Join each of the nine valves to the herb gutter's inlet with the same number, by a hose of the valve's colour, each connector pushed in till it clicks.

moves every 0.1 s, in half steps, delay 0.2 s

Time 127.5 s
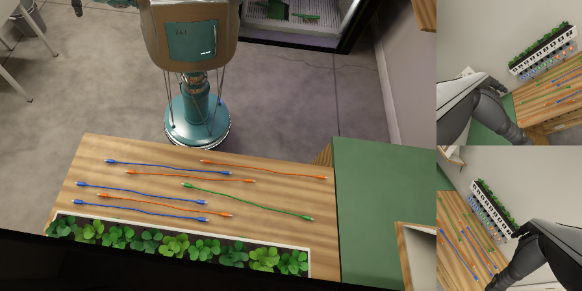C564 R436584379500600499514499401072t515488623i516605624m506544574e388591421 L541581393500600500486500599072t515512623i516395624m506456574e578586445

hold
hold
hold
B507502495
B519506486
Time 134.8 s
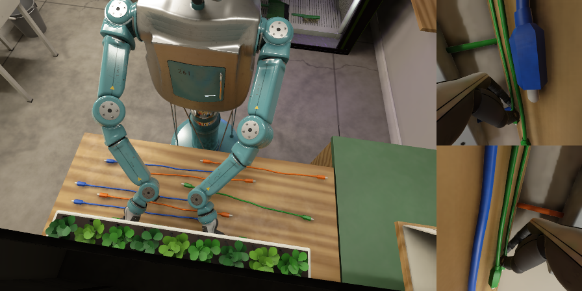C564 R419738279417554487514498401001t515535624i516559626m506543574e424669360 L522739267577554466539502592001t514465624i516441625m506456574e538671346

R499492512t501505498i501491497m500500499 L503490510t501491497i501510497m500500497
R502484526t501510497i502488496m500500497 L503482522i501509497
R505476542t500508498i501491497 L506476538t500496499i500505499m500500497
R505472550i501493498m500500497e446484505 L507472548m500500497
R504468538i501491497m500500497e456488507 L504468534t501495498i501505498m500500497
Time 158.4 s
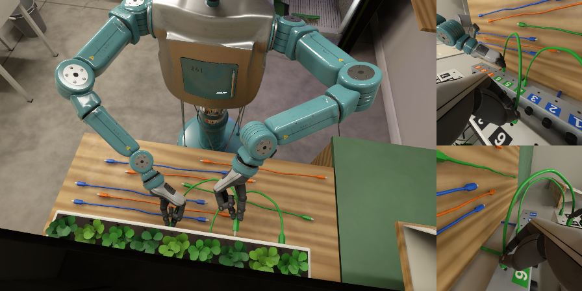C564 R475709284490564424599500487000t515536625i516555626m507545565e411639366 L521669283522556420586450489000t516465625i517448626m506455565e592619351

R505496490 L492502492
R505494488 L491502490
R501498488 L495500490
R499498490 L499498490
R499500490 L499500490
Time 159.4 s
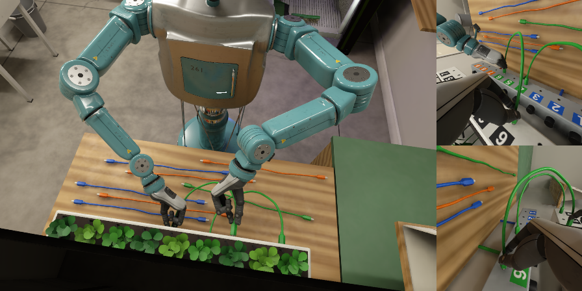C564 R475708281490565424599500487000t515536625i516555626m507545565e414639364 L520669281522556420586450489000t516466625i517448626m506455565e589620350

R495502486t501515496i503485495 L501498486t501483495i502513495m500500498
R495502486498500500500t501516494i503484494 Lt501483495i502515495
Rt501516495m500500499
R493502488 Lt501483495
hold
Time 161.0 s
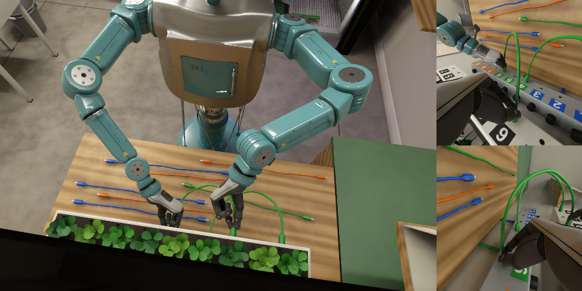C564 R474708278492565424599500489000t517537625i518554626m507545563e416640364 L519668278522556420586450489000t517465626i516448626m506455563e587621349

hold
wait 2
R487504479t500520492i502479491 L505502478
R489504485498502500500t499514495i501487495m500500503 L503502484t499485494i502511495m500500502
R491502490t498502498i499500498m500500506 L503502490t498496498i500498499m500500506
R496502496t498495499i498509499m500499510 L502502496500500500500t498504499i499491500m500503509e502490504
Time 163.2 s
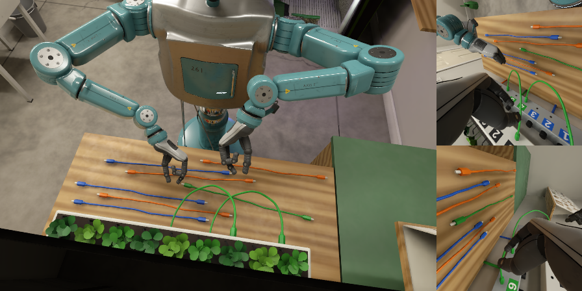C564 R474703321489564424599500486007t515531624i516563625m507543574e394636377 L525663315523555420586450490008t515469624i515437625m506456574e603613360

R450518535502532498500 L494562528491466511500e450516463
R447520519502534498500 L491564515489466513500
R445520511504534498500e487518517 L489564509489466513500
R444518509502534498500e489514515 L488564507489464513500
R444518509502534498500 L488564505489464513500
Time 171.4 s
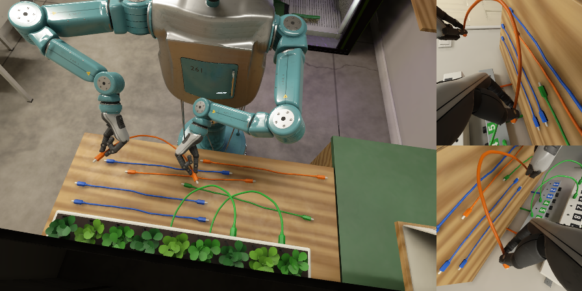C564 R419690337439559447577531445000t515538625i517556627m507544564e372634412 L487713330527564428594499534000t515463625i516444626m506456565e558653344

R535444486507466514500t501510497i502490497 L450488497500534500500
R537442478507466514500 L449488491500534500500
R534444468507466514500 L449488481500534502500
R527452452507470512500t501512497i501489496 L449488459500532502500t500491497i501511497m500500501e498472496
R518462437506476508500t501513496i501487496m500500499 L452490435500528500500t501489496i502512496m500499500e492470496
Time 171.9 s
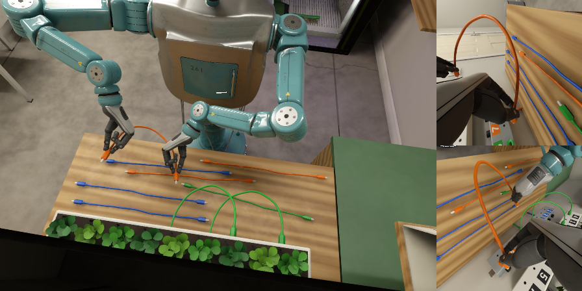C564 R429675332450556433586544473000t515538625i516556627m507544565e374624409 L473710329503564423600500504000t515463625i516444626m506456565e558650343

R506476428504484506500t501514495i502486495 L461494414502518500500t501488496i502513496m500499499e490476499
R497486424t502515495i503485495m500500498 L474496403t501486495i502514495m500499498e488486501
R493496422t502516495i503484494 L484498401t501484495i502515495e480490501
R491500422498498500500 L488500401i502515494e476494503
R489502424 L488502409m500500499e468498504
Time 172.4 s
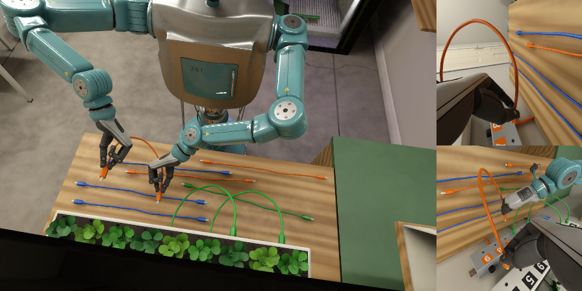C564 R432668315458556429586550488000t515539625i516556627m507545564e381616399 L462708309491565424599500488000t515463625i516446626m506455564e556644343

R490502432 L489502421e464498506
R491506446 L490500438
R491504458500500500500t501513496i502485495m500501499 L493498454
R495504478t501510497i501489497 L497500476t501487496i502515495
Rt501509497i501490497m500500501 Lt501490497i502511497
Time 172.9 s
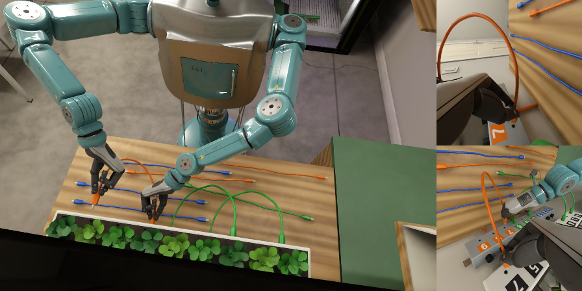C564 R430669297458556428586550489000t515539625i517557627m507545563e388616389 L460708288490565424599500487000t515462625i516445626m506455563e548642344

Rm500499502 Lt501492497i502510497m500500501
R500500500m500499503 Lm500501502
hold
Lt500488497m500501502
L500500500498502500500
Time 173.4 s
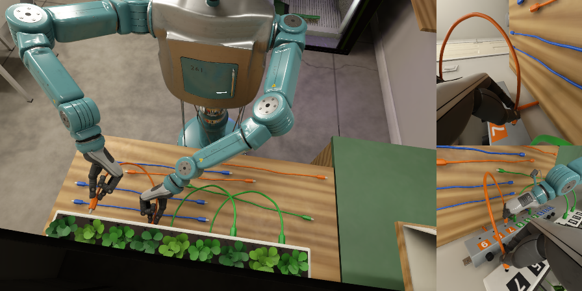C564 R429669295458556428586550489000t515539625i516557627m507544565e389617388 L459708287490565424599500487000t515465625i517448626m506455564e546642345

hold
L500500500500500500500
hold
hold
hold
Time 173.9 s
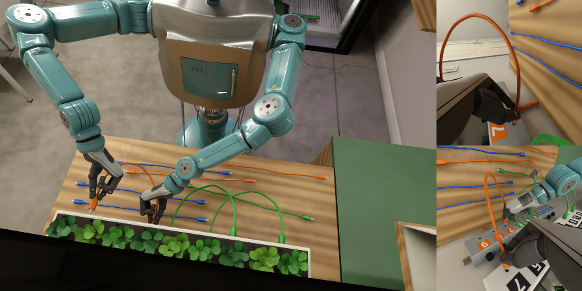C564 R429669295458555428586550489000t515539625i516557627m507544565e389617388 L459709286490564424599500487000t515465626i517448626m506456566e546643345

hold
R500502496 L498504496500506500500
R500502492 L494506492500510500500
R499502488 L495506490
R499500488 L497502490
R499500490 L499500488e494506500
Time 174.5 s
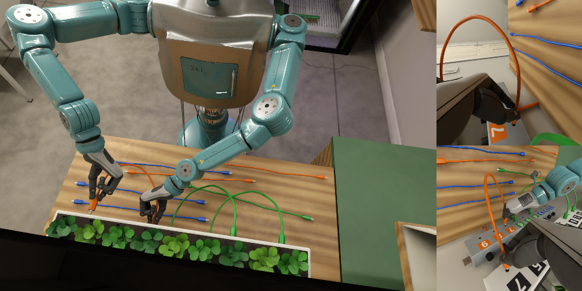C564 R429669295458555428586550489000t515539625i516557627m507544565e389617387 L459709286487564424599500483000t515465626i517448626m506456566e545643345

R497500490 L499498488e496506500
R498500492 L501498490t500487497i501508498e498502500
R500496492 L503496488t500486496i501509497e498498500
R502492492t501511497i502489497 L505496486t500484495i501511496m500499499e500498500
R501490490t501512496i502487496m500500499 L505496484t501484495i502513495m500499498e498500500
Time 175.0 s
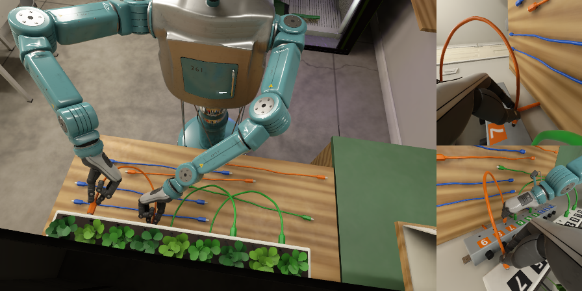C564 R429669293458556428586550489000t515539625i516557627m507544565e390618386 L458709284486564425598500482000t515465626i517448626m506456566e544644345

R499494488t501513496i502486495 L505496482t500484495i502515495e496500500
R497498486t501515495i502485495m500501498 L505500480t501483494i503516494m500500498e494500502
Rt501516494i502484494 Le494500500
hold
Rm500500499
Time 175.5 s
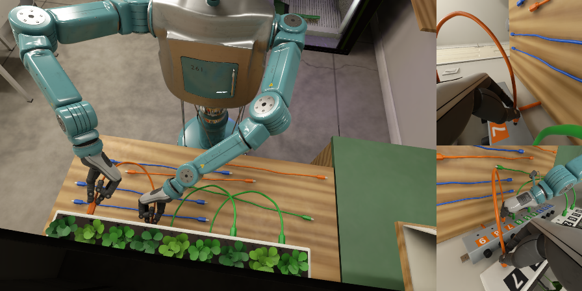C564 R429667292458556428586550489000t516539625i517556627m507545564e391617385 L458708284486565425598500482000t517463625i517446626m506455563e544643345

Rt501517495
L505498482
hold
hold
hold
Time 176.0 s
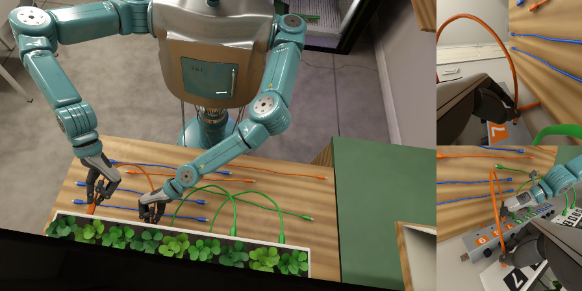C564 R429667291458556428586550489000t515539625i517556627m507545563e391617385 L458708284486565425598500482000t517463625i518446626m506455563e544643345

hold
L506502492
L506502500
L504504508
L503502516
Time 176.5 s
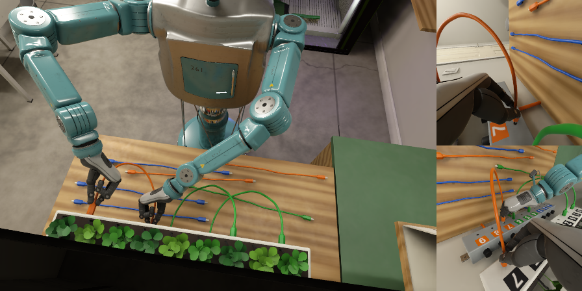C564 R429667291458556428586550489000t515540625i517557627m507545563e391617385 L459708284486564425598500482000t517463625i518446626m506455563e544643345

L501500514t499487496i501512496
Lt498490497i500509497
Lt499490497m500500502
hold
Lm500500502
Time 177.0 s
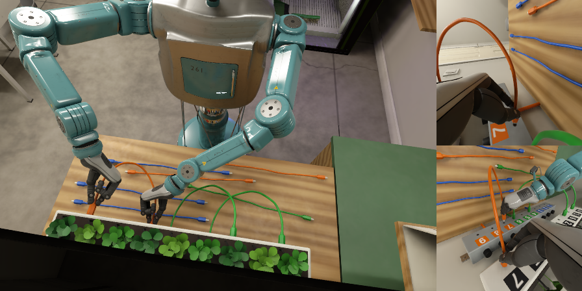C564 R429668291458556428586550489000t515540625i517557627m507545563e391617385 L459708286487564424599500483000t516464625i516445626m506455563e548645344

hold
L498502498
L498502496
hold
L500502498
hold
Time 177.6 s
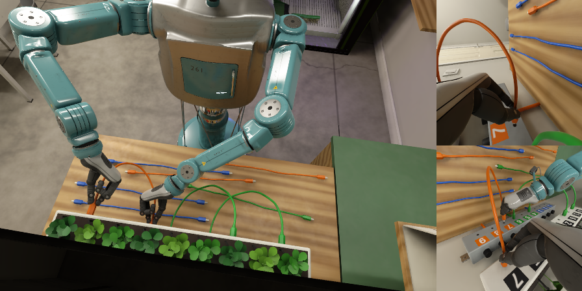C564 R429668291458556428586550489000t515540625i517557627m507545563e391617385 L459708286487564424598500483000t516464625i516445626m506455565e547645344

hold
L500502494
L499502490
L497500488
L497500488
L499502488
L499502488e494502502
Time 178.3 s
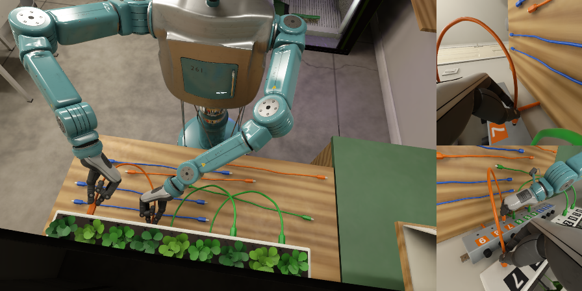C564 R429668291458556428586550489000t515540625i517557627m507545563e391617385 L459709285487564424598500483000t516464625i516445626m506455565e546645345

L499500490e496504502
Lt500489497i502511497m500500501e498504500
L501500490t500488496i502512496
L503502488t500486496i502513496m500500499e498502500
L503500486500500500500t500484495i502513495m500500498e496500500
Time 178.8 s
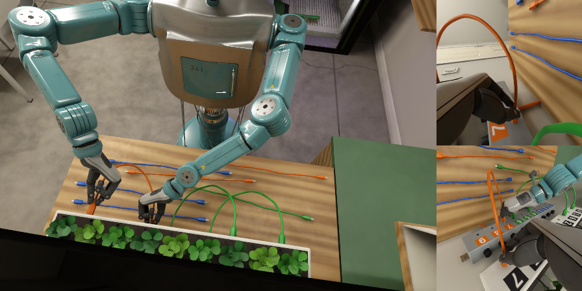C564 R429667291458556428586550489000t515540625i517557627m507545563e391617385 L458708283486564425598500482000t516464626i516446626m506455565e545645345

L505502484t500482494i502513495e496500500
Lt500482494i503515494m500500498e496500500
Li503516494
hold
hold
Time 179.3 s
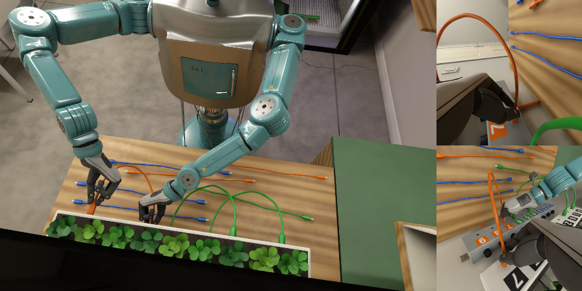C564 R429667291458556428586550489000t515540625i517557627m507545563e391617385 L458709282486565425598500482000t517463625i516445626m506455564e544645345

L501500490
hold
hold
hold
R495504486t501517494i502481493 L509504483t499481494i502519493
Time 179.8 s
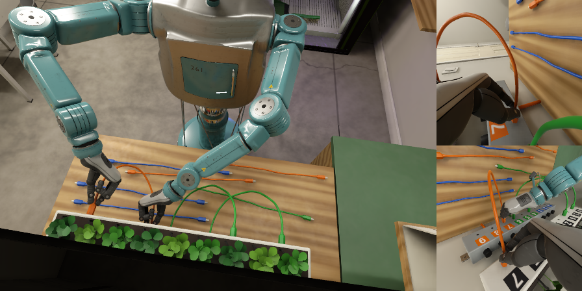C564 R429667291458556428586550489000t515540625i517557627m507545563e391617385 L458708282486565425598500482000t517463625i517445626m506455563e544645345

R495504482t502520492i503478491 L513506479t500479493i503521492
R492502474 L512506473t500478492i503522491
R490500469 L508504465
R490500467e511498489 L508504461
R488502465 L510502459
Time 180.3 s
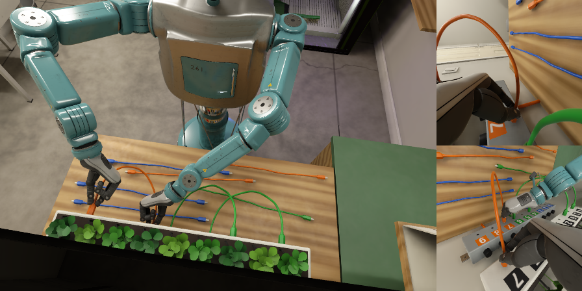C564 R429668291458556429586550489000t516540625i516556627m507545563e392618384 L459709282485565425598501481000t517463626i516446626m506455563e543645345

R490500471
hold
hold
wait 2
R491502477 L510506473
R493502482t500515494i502484494m500499502 L509506479498498498500t499484494i502516494m500500502
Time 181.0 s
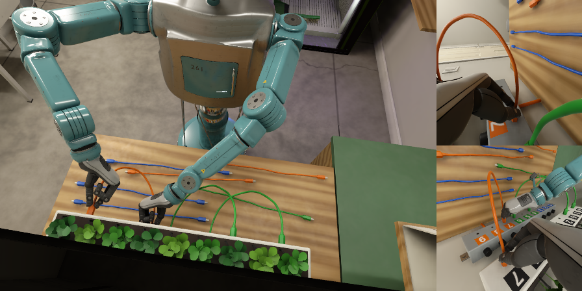C564 R429667290459557429586550490000t517539625i516556627m507545563e393617383 L459708280485565426598501481000t518463625i517446626m506455563e540643346

R495500488t499503497i500496497m500499507 L507506486t498496497i500503497m500501506
R498500494500500500500t498493499i499505499 L506504492500500500500t497505499i498494499m500503509e516514495
R498500500t498492499i499506499 L504504498t497507499i498492499m500502508e520514497
R502496506t498491500i499506499 L502498504t497507500i499492499m500501504e520514497
R509490511t499495500i499505499m499500502 L501486512t498505500i499494499m500500502e524510495
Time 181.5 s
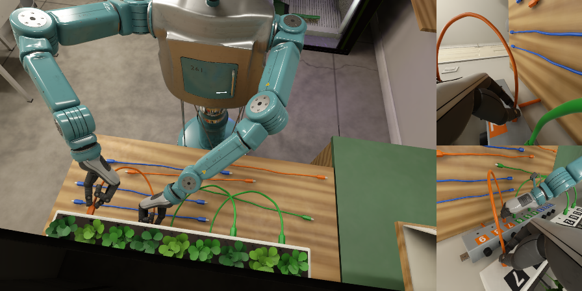C564 R429668289459556429586550490000t516538624i516558626m507544568e392617384 L459709280485565426598501481000t518463624i516444626m506457568e542644345

R513482517t500498500i500502500 L503478520t500501500i500497500m500499502e532506492
R514482531t500501500i500500501m500500502 L512480533500494498500i500500501
R511488547498502500500m500500502 L521482547500488498500
R508492568m500500502 L530480566498490500500i500502500
R509494584m500500502e469488548 L533484584
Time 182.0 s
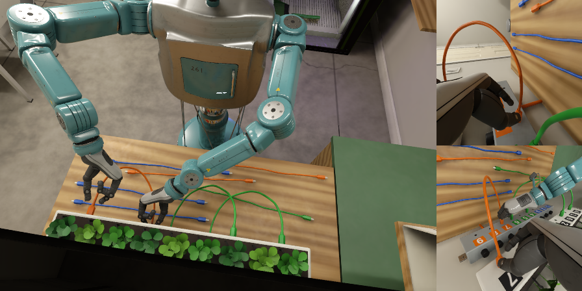C564 R431665293459556428586550490009t515530624i515564625m506544571e391615386 L460706285487565425598500482008t515469624i515435625m507457574e550647344

R509494590e467492552 L530492596
R507496590e467500552 L524498603
R505500590m500500501e469504552 L518502607
R507500590e473504550 L520502607
R517508585500508498500e482502535 L532504602500496500500
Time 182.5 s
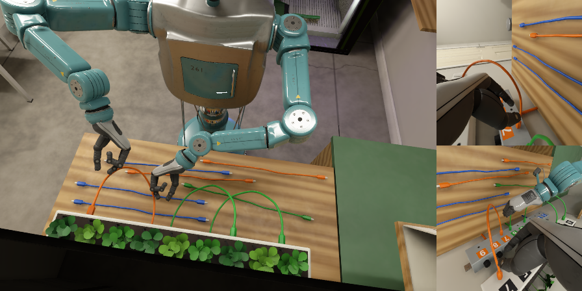C564 R433663314458555428586550488007t515531624i515563626m506544574e383613399 L468702307490564424599500487007t515469624i516437625m507457574e567654344

R528518572498516494500 L549504587500490500500
R537530546496522492500 L571510550502482500500
R541538522493526490500 L591514509504476500500
R546544503493530490500 L601516482504472500500e571508520
R548546493493534488500 L600514472502470500500e571502522
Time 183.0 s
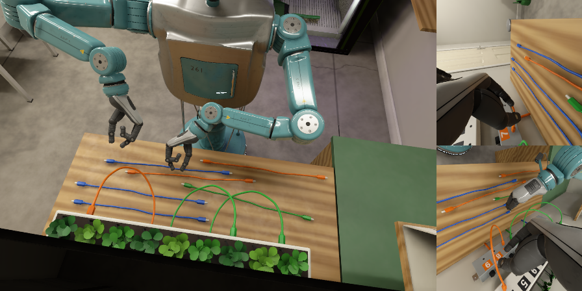C564 R439666334453555431586547479007t515531624i515563626m506544574e379614404 L479703330495564424600501494007t515469624i516437625m507457574e575661346

R547546487491536487500 L600514468502470502500e570500526
R547548485491534487500 L600516468502470502500e570500528
R549548485491534487500 L600514466502470502500
R549548487491534489500 L598514466502470500500
R549548487489534489500 L598514468502470500500
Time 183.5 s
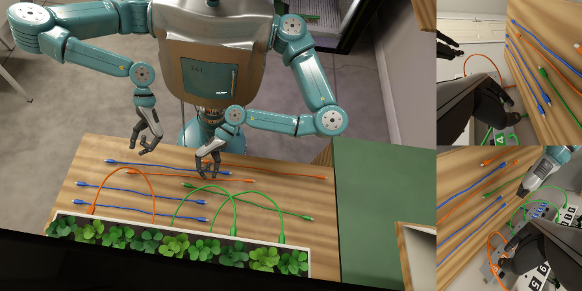C564 R450678333440556443580536451007t515531624i515563626m506544574e394615383 L506707323513566426598502520007t515469624i515437625m507457574e594662353

R549548487489534487500 L600514468502470502500
R547546485491536487500 L600512466502470502500e554484537
R547546485491534489500 L600512466502470502500
R547548485491534489500 L600512466502470500500
R547548487491534487500e575550473 L600514466504470500500
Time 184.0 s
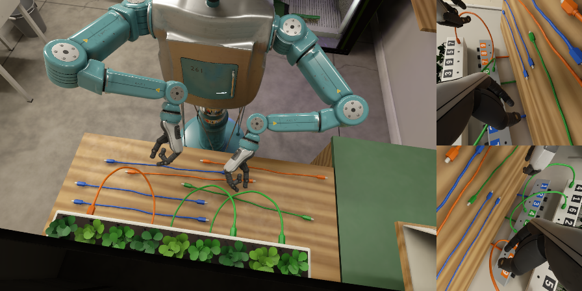C564 R464692330430560461561521423007t515531624i515563626m506544574e418629364 L536710314533568435588503548007t515469624i515437625m507457574e613660365

R545546485491534487500e573548480 L600514466502470502500
R545546485489534489500 L600512466502470502500
R545548485491532489500 L600514466502470502500
R545546485491532489500 L600512466502470502500
R541546487491530489500e554566505 L600516466502472502500e517486521
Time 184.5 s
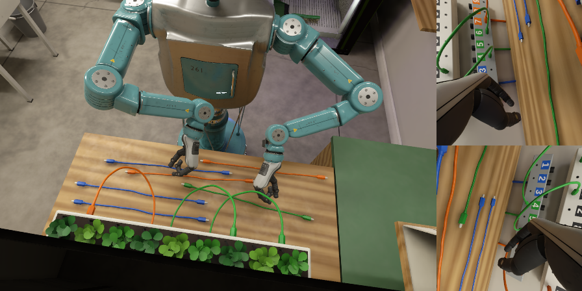C564 R475704327427564477538510408007t515531624i515563626m506544574e434640359 L560714306547570447573503568007t515469624i515437625m507457574e621658372

R539546488491528489500e547580511 L596518466502472500500e513486515
R535556488491526490500e543588519 L581528473502476500500
R531564490494524492500e544590525 L559540480502482500500
R520556495496514494500e528570524 L533542490500490500500
R506544498e509548517 L510538495
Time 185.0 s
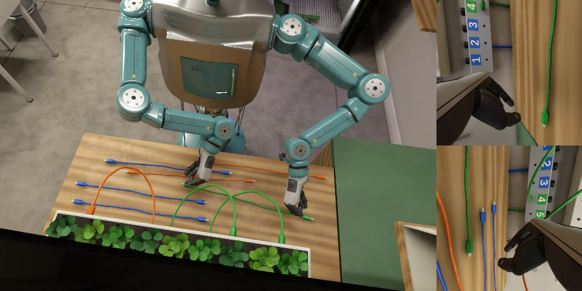C564 R486717324429570492511501401007t515531624i515563626m506544574e448659361 L586719298558572461554502584007t515469624i515437625m507457574e625655377

R500524500e499526510 L498524500
hold
hold
hold
hold
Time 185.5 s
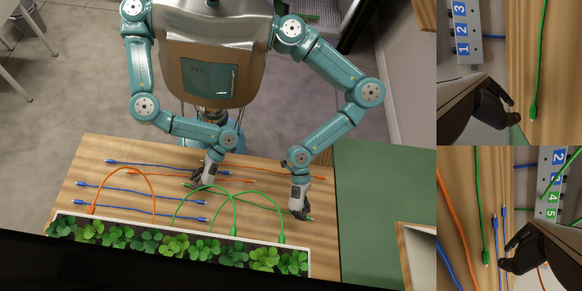C564 R488726324431572496505499400007t515531624i515563626m506544574e452670365 L590726297560572464550502586007t515469624i515437625m507457574e624658376

L500500500
hold
L502498502
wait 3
R500512498498502504500 L498512500498500496500
R502526498499506510500e529522514 L496524502496500492500
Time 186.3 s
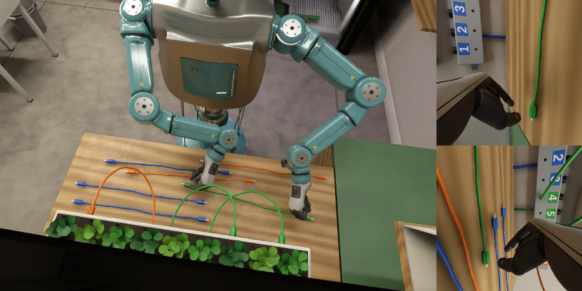C564 R488726324431572495505499400007t515531624i515563626m506544574e452670365 L590726297560572464550502586007t515469624i515437625m507457574e624658377

R504538498499506518500e546536525 L494536504491500487500
R506542498499506524500e556540533 L496540502489500481500
R504538500499502524500e556538535 L494540502489500479500
R504532500499500522500e546532533 L496534502489500481500
R502526500499500514500e532522528 L498524502491500489500
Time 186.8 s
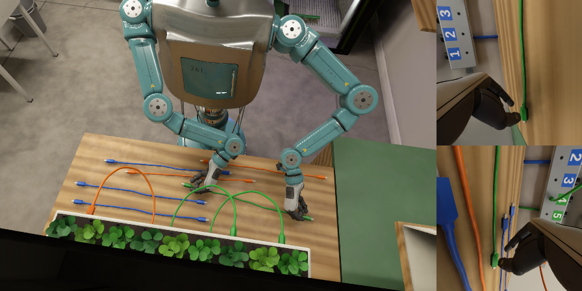C564 R489734323421561499501498400007t515531624i515563626m506544574e461676369 L590734298567562460550502586007t515469624i515437625m507457574e621663374

R500522502e519518519 L500522502496500494500
R500512500 L500512500
hold
Rt501500500
hold
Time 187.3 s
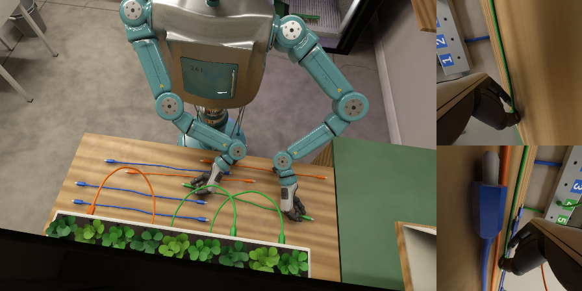C564 R489738323416554498501498400007t514531624i515563626m506544574e468682375 L589738298572554457550502586007t515469624i515437625m507457574e616669372

Rt501502501i500496500 Lt501498500i500502500
Rt501504500i501494500 L500502498t501496500i500504500
R500504500t501505500i501493500 L500504498i500505500
Rt501506500i501492500e498510506 Lt501495500i501505500
Rt501505500i501492499 Lt501495500i501505500
Rt501505500i501492499 Lt501495500i501506500
Rt501503499i501491498e498510506 Lt501495499i501506498
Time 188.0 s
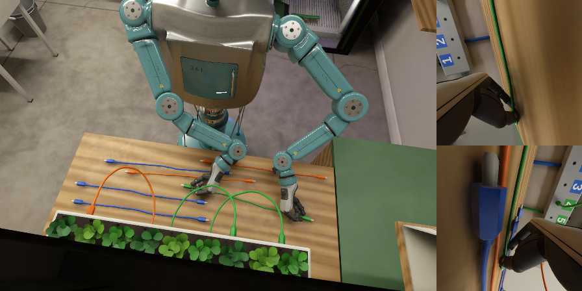C564 R489738323416554498501498400001t514536625i515558627m506544574e468683376 L589738297572554457550502586002t514466625i516441626m507457574e616669372

R498502500502500500500t501508497i502487496m500500498 L502500502502500500500t502490497i502512496m500500498
R498498502t502513495i503482494m500500497 L502496502t502486495i503516494m500500497
R498492502t502514496i503482494e490508501 L502490500t501488496i502514496
R498486500t501512497i502485495m500500497e490508501 L502484498t501491497i502510497m500500497
R498478500t501508498i502489497m500500497e490504499 L502478500t500494498i501507498m500500497
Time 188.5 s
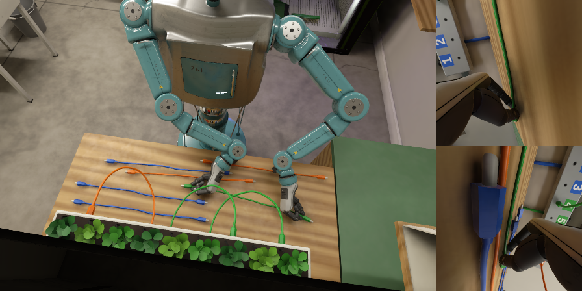C564 R489738323416554498501498400000t515537624i516554626m506544572e467684377 L589738298572555457551502586000t515463624i516445626m507457571e617668372

R498472500t501510497i502489496m500500497e488498495 L502472500t500493498m500500497
R498470500t501512496i502487496m500500497 L504468500t500491497i501508497m500500497
R498470500t501514496i502487496m500500497 L502468498t500490497i501509497m500500497
R498480500t501516495i502486495m500500497 L504478498t501489497i502511496m500500497
R498492500m500500497 Lt501488497i502512496m500500497
